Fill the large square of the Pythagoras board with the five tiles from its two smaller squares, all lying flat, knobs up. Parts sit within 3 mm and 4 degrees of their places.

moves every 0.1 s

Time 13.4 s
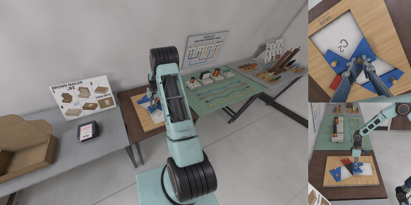C547 R500674405500600501401500486016e508544341

R500512496
R500505500
hold
hold
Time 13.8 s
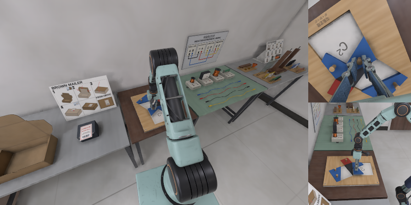C547 R500677404500600500401500486016e508545342

hold
R500503500
R500505499499500500500
R500505500
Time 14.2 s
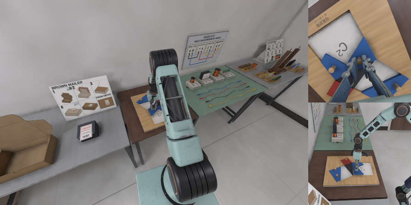C547 R500679403500600499401499486016e508546342

R501503500
R501502500
hold
R500503501
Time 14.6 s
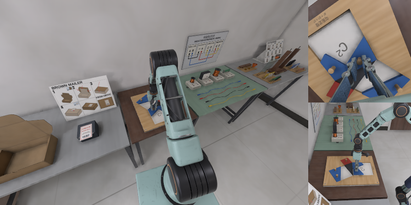C547 R500680404500600499401499486016e508547343

R500505501
R499505501
R498504501
R498502500
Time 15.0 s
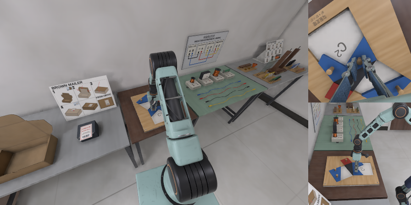C547 R499682404500600499401499486016e508549344

hold
hold
R499501500500500500515
hold
hold
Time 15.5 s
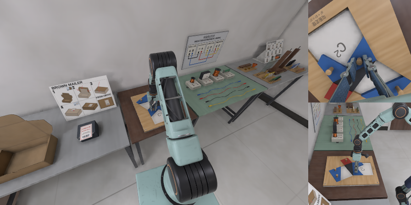C547 R499682404500600499401499486027e508549344

hold
R501498500500500500514
R501494500
R500488501
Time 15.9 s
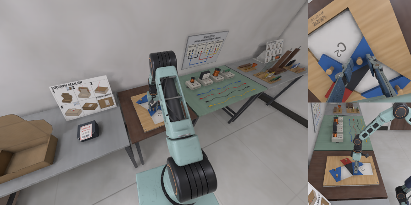C547 R499681404500600499401499486045e508548343

R497479508501500501500
R494473517503500501500
R490479529505500500500
R486490539506500500500
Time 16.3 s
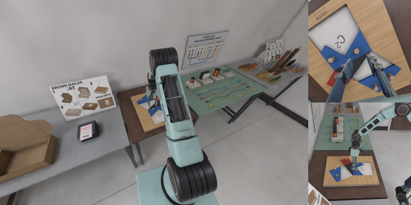C547 R497671412499600504401499486045e507546342

R484497544506500501500
R485499545507500501500
R484500545508500501500
R484501544508500501500
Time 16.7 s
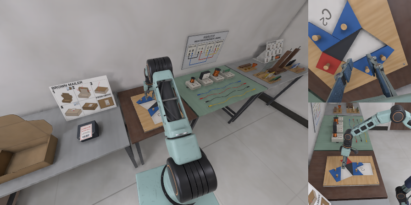C547 R491670428498599511401500486045e505557347

R486504541507500501500
R488506534507500501500
R492508521
R496508510
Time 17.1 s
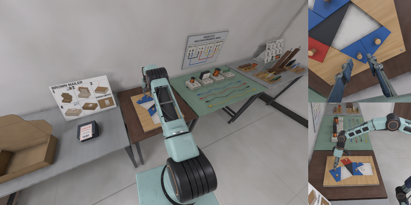C547 R485673445497598520401500486045e503569351

hold
R500501501
R500500500501500500500
hold
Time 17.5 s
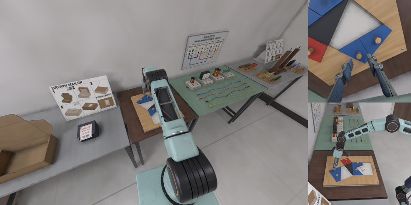C547 R485674446497598521401500486045e503571351

hold
R500510500
R500519501
R500520501
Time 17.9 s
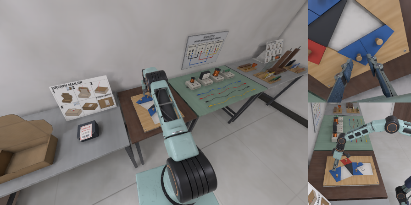C547 R485678446497598521401500486045e503573352

R500513501
R500506499
R500502500
hold
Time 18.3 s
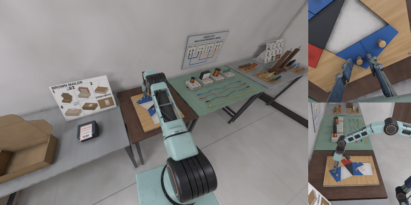C547 R485682446497598522401500486045e503576353

R500500500500500500460
R500500500500500500460
R500500500500500500460
R500500500500500500465
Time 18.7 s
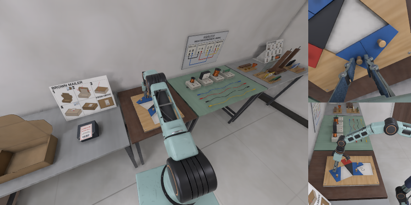C547 R485682446497598522401500486022e503576353

hold
hold
hold
hold
